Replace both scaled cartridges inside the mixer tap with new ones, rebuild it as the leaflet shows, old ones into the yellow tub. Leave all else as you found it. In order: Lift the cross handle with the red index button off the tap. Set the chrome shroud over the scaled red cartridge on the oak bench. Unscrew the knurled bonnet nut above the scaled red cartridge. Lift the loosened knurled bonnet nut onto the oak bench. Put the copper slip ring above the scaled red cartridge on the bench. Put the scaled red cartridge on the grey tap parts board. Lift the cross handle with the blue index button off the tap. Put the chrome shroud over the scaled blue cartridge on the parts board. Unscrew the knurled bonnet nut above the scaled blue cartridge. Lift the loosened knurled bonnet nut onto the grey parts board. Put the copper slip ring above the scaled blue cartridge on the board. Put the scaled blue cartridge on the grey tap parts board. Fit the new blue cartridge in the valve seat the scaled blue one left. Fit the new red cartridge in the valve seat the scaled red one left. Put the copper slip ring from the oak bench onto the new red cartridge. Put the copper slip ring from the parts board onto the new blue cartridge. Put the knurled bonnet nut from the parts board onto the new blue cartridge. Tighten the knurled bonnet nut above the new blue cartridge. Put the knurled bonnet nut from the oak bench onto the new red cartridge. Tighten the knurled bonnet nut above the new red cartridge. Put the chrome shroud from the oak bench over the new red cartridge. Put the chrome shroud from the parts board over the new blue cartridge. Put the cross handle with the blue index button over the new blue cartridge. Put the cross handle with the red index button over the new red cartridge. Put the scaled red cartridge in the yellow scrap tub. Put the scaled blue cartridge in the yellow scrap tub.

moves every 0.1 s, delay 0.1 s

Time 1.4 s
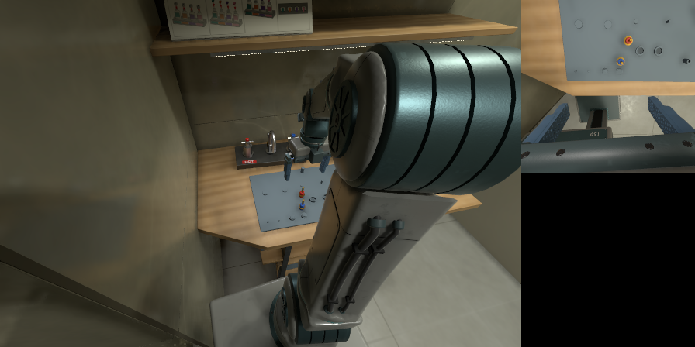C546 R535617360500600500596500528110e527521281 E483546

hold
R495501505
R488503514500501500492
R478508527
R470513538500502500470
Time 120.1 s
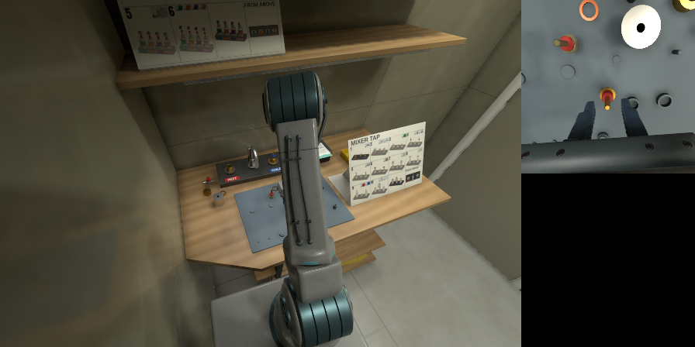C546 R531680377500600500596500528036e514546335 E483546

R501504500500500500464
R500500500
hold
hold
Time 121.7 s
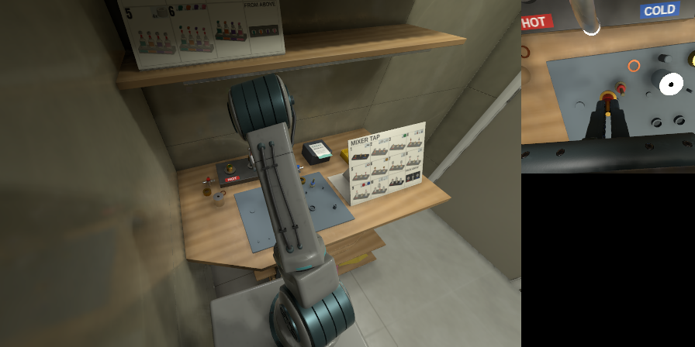C546 R500661399500600500596500528007e497547331 E483546

R445499544
R446501545e475537522
R447502545e476542524
R449504544e480547525
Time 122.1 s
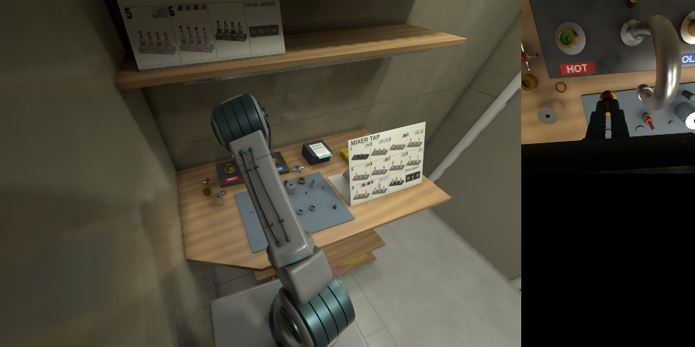C546 R478661417501600499596500528007e487561340 E483546

R453505542
R464505533
R476504524
R489503512
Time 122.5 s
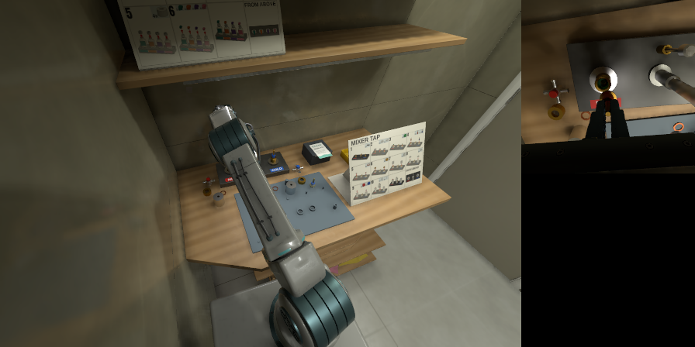C546 R463662430501600500596499529007e483579348 E483546

hold
hold
R500499500
hold
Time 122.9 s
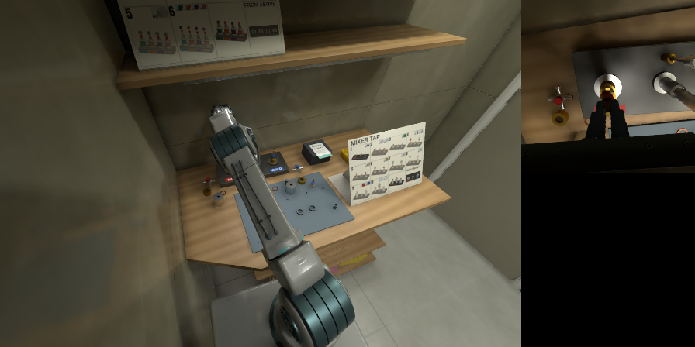C546 R462663432500600500596500528007e483581349 E483546

hold
R500505500
R500510500
R500513500
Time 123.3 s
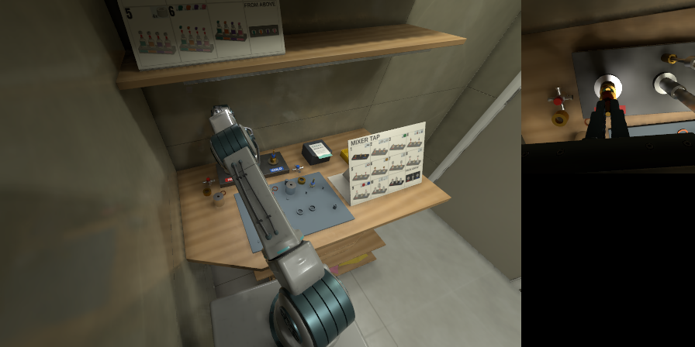C546 R462665432500600500596500529007e483582350 E483546

R500512500
R501510499
R500509500
R500505500
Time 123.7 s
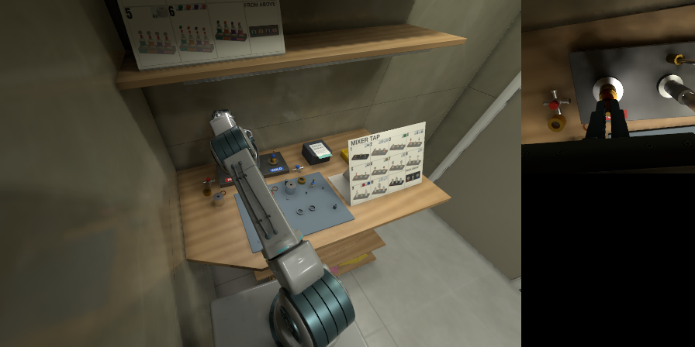C546 R462669432500600500596500529007e482584350 E483546

hold
hold
R500501500500500500529
hold
hold
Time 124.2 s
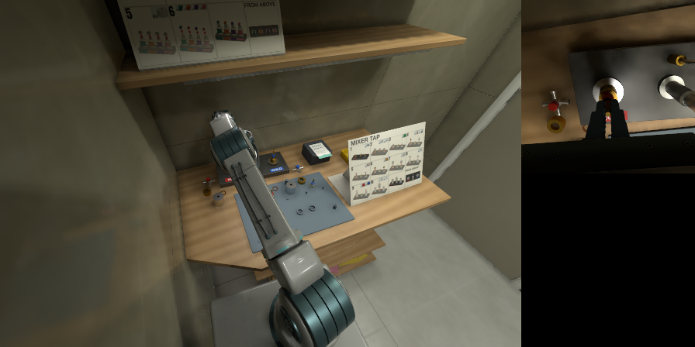C546 R462670432500600500596500528030e482584350 E483546

hold
R501494500
R501483500
R500474496
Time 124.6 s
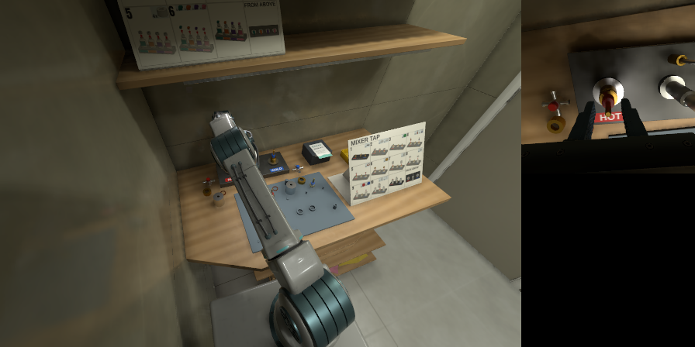C546 R462668432500600500596500529036e483582350 E483546

R498474489
R495485475499500500504
R491499460
R487516449
